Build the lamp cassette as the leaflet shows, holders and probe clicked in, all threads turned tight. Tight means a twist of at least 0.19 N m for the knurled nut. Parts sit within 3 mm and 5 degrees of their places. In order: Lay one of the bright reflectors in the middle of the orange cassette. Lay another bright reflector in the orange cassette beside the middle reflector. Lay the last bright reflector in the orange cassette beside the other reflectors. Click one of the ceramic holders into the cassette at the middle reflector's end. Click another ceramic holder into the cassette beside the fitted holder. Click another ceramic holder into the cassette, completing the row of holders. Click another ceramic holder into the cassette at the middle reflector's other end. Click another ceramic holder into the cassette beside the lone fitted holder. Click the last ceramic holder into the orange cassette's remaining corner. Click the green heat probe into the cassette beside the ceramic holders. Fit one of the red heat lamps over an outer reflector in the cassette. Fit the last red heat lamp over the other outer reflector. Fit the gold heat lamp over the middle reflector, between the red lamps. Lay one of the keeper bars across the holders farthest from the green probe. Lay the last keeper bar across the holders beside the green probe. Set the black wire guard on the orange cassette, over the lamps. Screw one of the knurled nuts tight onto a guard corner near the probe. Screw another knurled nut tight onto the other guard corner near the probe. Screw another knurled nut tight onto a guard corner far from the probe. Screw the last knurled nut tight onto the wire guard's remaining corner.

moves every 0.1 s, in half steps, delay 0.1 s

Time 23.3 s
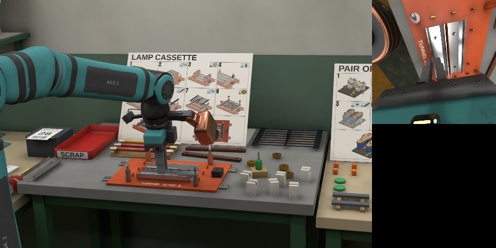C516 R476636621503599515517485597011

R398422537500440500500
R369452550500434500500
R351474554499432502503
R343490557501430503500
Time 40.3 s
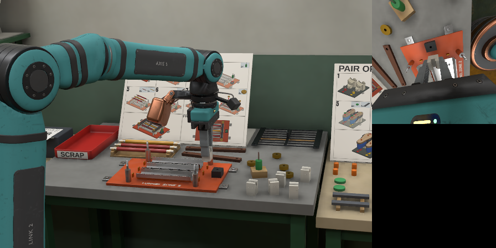C516 R505633629501600500473500404025

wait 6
R499498497
hold
hold
hold
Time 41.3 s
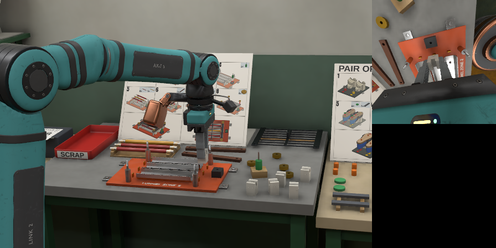C516 R504634630500600500473500404025

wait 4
R498512499
R498524499
R498532499
R498530499
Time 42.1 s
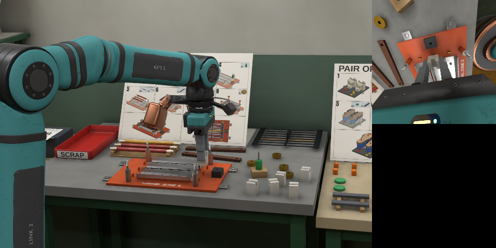C516 R504637630500600500473500404025

R498522499
R498514499
R499510497
R499506497
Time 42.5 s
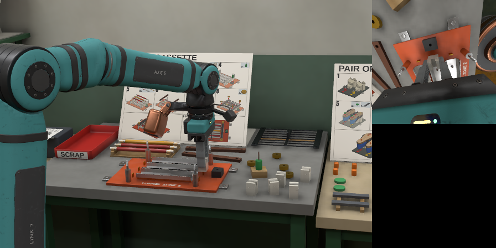C516 R504640630500600500473500404025

R499504497
hold
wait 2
R498506499
R498514499
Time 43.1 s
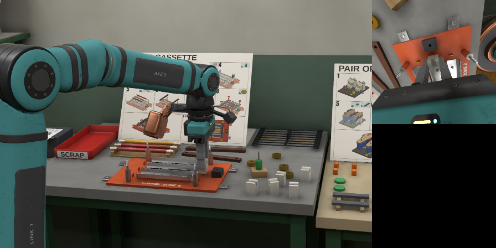C516 R504641630500600500473500404025

R498520499
R498524499
R498522499
R498518499
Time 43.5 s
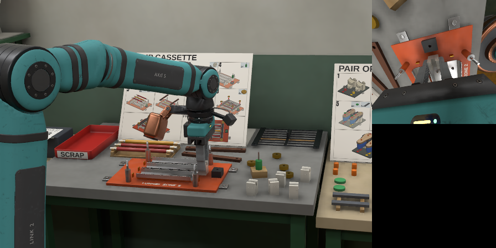C516 R504643630501600501473501404025

R499504497
R499496497
R499494497
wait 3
R498494499500500500510
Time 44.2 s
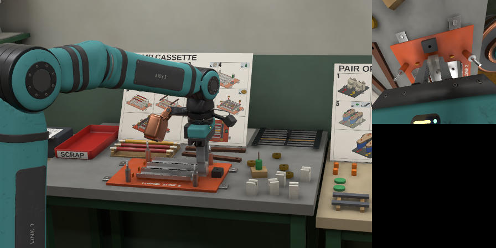C516 R504643630500600500473500404025

R498494499500500500506
hold
hold
hold
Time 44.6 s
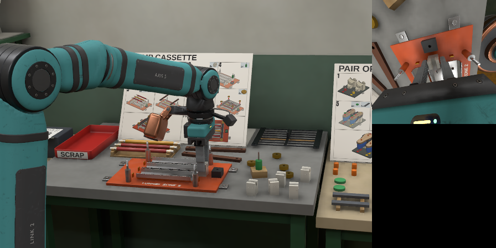C516 R504643630500600500473500404031

hold
R499476497
R501452498500502500500
R509418491500520500500
R519398483500540500500
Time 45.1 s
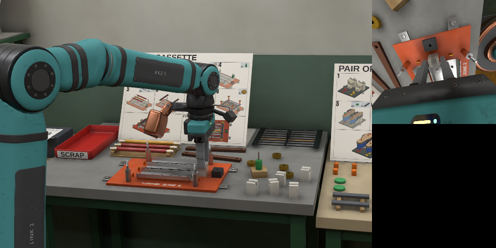C516 R504637630500600500471500404031

R546400465500560500500
R570416447500568500500
R593446432500572500500
R606470425500572500500
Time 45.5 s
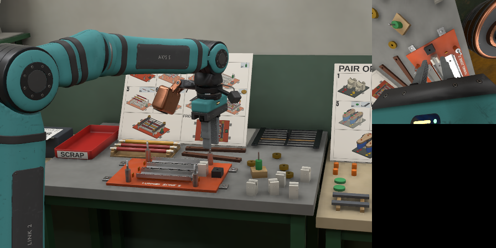C516 R513623623500600500441500419031

R610486420498572499500
R611496418498572499500
R611504418498572499500
R610512420501572498503
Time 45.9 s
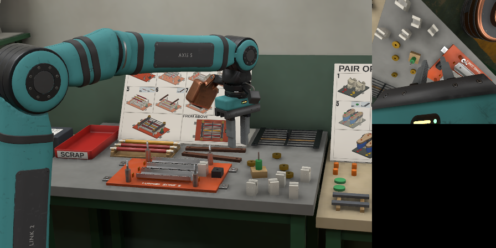C516 R528622612499600500417499444031

R599536428501570498500
R583558438499566497500
R556566458499554497500
R530562475499540497500
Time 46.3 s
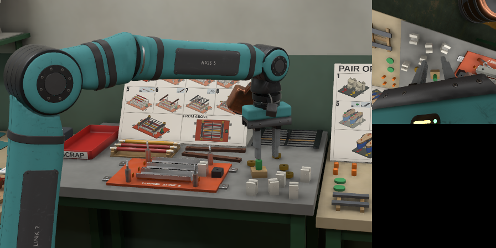C516 R544628601499600500402499479034

R512542490
R502522496
R498508499500504500500
hold
